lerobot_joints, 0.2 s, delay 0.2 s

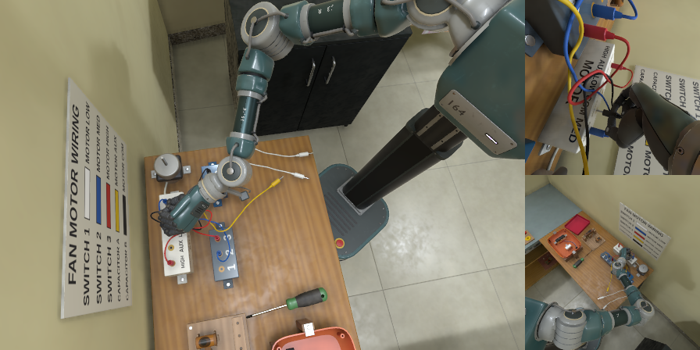R joints 34 49 -66 90 -27 -45 30, 631 -288 91, 59 -65 -48, 76 64 7, 1, tips 17 35 107, 18 56 109, 7 45 63, -10 43 56, -22 42 51. Torso joints 825. Base. Camera 578 -34 865, -25 -22 -94, -77 64 6
{"j1.pos": 34.0, "j2.pos": 48.9, "j3.pos": -66.0, "j4.pos": 90.0, "j5.pos": -26.9, "j6.pos": -44.7, "j7.pos": 29.8, "grip.pos": 1, "thumb_x.pos": 16.8, "thumb_y.pos": 34.7, "thumb_z.pos": 107.0, "index_x.pos": 18.4, "index_y.pos": 55.9, "index_z.pos": 108.8, "middle_x.pos": 6.8, "middle_y.pos": 44.8, "middle_z.pos": 62.9, "ring_x.pos": -10.4, "ring_y.pos": 42.6, "ring_z.pos": 55.8, "little_x.pos": -22.0, "little_y.pos": 42.0, "little_z.pos": 50.7, "t1.pos": 825.2, "forward.pos": 0.0, "left.pos": 0.0, "turn_left.pos": 0.0}

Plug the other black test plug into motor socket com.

{"j1.pos": 33.9, "j2.pos": 48.6, "j3.pos": -66.0, "j4.pos": 89.7, "j5.pos": -27.2, "j6.pos": -44.6, "j7.pos": 30.1, "grip.pos": 0, "thumb_x.pos": 18.3, "thumb_y.pos": 44.0, "thumb_z.pos": 102.3, "index_x.pos": 20.0, "index_y.pos": 47.4, "index_z.pos": 103.7, "middle_x.pos": 6.8, "middle_y.pos": 44.3, "middle_z.pos": 63.0, "ring_x.pos": -10.7, "ring_y.pos": 42.6, "ring_z.pos": 55.6, "little_x.pos": -21.3, "little_y.pos": 41.1, "little_z.pos": 51.4, "t1.pos": 825.1, "forward.pos": 0.0, "left.pos": 0.0, "turn_left.pos": 0.0}
